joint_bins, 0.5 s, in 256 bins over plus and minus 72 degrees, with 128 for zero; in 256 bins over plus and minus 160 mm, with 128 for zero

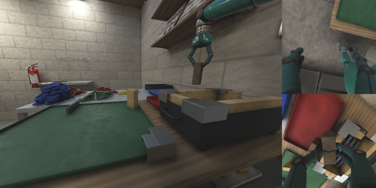R joints 121 82 -96 47 -74 101 -34, 533 -558 264, 0 0 -100, -91 -41 0, 25, tips 0 -21 145, 12 22 147, -12 22 146. L joints 112 114 -59 125 -55 108 -46, 301 364 304, 0 0 -100, 0 -100 0, 126, tips 0 75 145, 12 -74 147, -12 -74 147. Torso joints 436. Base. Head -26 12. Camera 188 -41 207, 88 -43 -20, -43 -90 0

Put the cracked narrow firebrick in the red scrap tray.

108 111 129 112 135 111 177 21 128 128 128 128 128 128 128 128 128 128 128 128 128 128 128 128 255 128 128 128 128 128 128 128 128 128 128 128 128 128 128 128
